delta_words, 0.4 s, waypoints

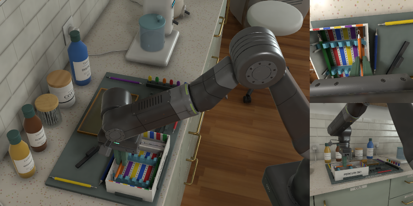R -94 948 723, 0 100 0, -97 0 26, 7. Base. Camera 1007, 0 70 71, 100 0 0

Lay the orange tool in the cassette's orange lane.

R down 4 open 15 B500500500
